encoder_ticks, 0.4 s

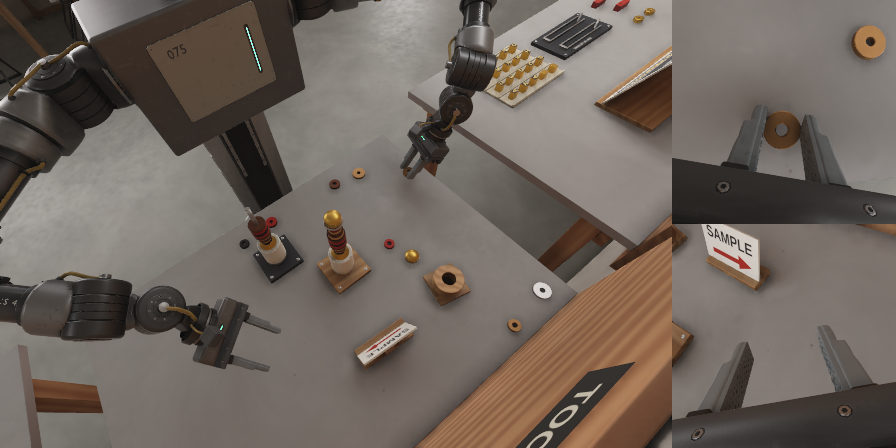R joints 83 55 -103 113 -28 -19 -87, 581 -222 128, 53 47 -70, 67 -75 0, 59. L joints 91 64 -121 115 -46 13 -147, 378 316 53, -13 -48 -87, -96 26 0, 31. Torso joints 686. Base. Camera 788 -123 756, -48 22 -85, 57 81 -11
2994,2668,873,3330,1732,1837,1057,59,3087,2778,668,3359,1525,2200,375,31,686,0,0,2048

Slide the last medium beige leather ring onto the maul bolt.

2991,2668,873,3328,1735,1836,1054,59,3155,2655,735,3484,1502,2169,594,0,688,0,0,2048
